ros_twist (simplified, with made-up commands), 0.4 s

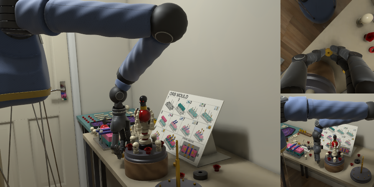R 437 -225 47, -1 0 -100, 74 68 0, 13, tips 0 -17 176, 15 17 178, -15 19 177. Base. Camera 53 -1442 505, 37 92 -15, 92 -38 -5

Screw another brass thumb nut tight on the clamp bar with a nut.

twist: {linear: {x: -0.004, y: 0.089, z: 0.027}, angular: {x: 0.02, y: -0.01, z: 1.86}}
gripper: {position: 0.000}
thumb: {thumb_x: 0.000, thumb_y: 0.000, thumb_z: 0.000}
index: {index_x: 0.000, index_y: 0.000, index_z: 0.000}
middle: {middle_x: 0.000, middle_y: 0.000, middle_z: 0.000}
cmd_vel: {linear: {x: 0.000, y: 0.000}, angular: {z: 0.000}}
